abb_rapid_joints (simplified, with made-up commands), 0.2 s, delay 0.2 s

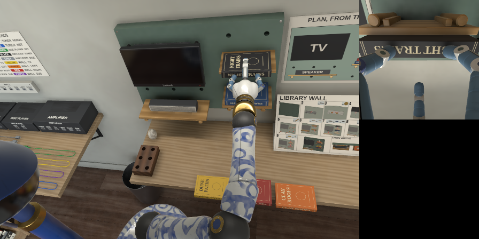R joints 105 54 101 103 -68 1 -46, 598 -285 556, 100 2 0, -1 87 49, 80, tips 0 -48 147, 42 24 147, -41 24 146. Torso joints 486. Base. Camera -195 -310 1186, 63 27 -73, 20 -96 -18
MoveAbsJ [105.5,53.7,100.6,102.9,-67.6,0.9,-45.6], v10, fine, tool0;
g_MoveTo 79.7;
Set_thumb [0.0,-47.9,146.8];
Set_index [41.6,24.3,146.5];
Set_middle [-41.1,23.7,146.4];
Set_torso [485.7];
Set_base [0.0,0.0,0.0];

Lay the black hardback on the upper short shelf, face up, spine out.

MoveAbsJ [101.3,51.9,97.0,99.8,-67.1,-0.5,-45.1], v100, fine, tool0;
g_MoveTo 80.1;
Set_thumb [0.0,-48.1,146.9];
Set_index [41.8,24.1,146.7];
Set_middle [-40.6,23.4,146.4];
